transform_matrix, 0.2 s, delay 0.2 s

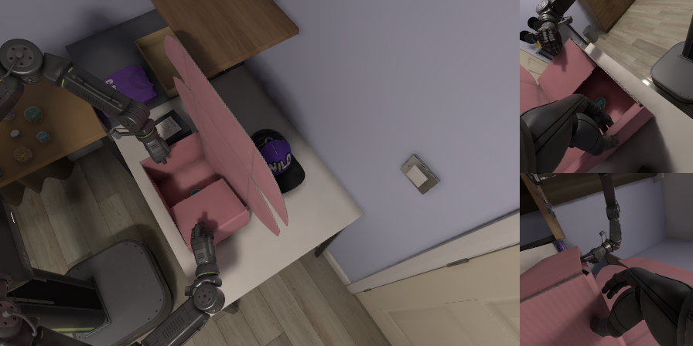R 523 -184 169, 48 57 -67, -2 77 64, 40, tips 13 13 104, 20 66 105, 5 65 105, -8 33 56, -18 33 50. L 514 137 160, 7 34 -94, -3 94 34, 9, tips 13 -26 105, 19 -48 106, 5 -48 105, -9 -35 47, -18 -35 43. Base. Camera 532 -481 1169, 22 35 -91, 85 -52 0
right matrix: -0.876 -0.019 0.482 0.523 0.297 0.766 0.570 -0.184 -0.380 0.642 -0.666 0.169; gripper: 0.040; thumb: 0.013 0.013 0.104; index: 0.020 0.066 0.105; middle: 0.005 0.065 0.105; ring: -0.008 0.033 0.056; little: -0.018 0.033 0.050
left matrix: -0.997 -0.026 0.074 0.514 0.000 0.941 0.339 0.137 -0.078 0.338 -0.938 0.160; gripper: 0.009; thumb: 0.013 -0.026 0.105; index: 0.019 -0.048 0.106; middle: 0.005 -0.048 0.105; ring: -0.009 -0.035 0.047; little: -0.018 -0.035 0.043
base: 0.000 0.000 0.000

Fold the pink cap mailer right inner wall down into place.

right matrix: -0.913 -0.020 0.406 0.523 0.224 0.809 0.543 -0.177 -0.340 0.587 -0.735 0.159; gripper: 0.035; thumb: 0.012 0.013 0.104; index: 0.020 0.062 0.105; middle: 0.005 0.060 0.105
left matrix: -0.997 -0.025 0.074 0.514 0.002 0.939 0.343 0.137 -0.078 0.342 -0.936 0.160; gripper: 0.000; thumb: 0.015 -0.050 0.095; index: 0.018 -0.036 0.101; middle: 0.004 -0.039 0.100; little: -0.018 -0.034 0.044
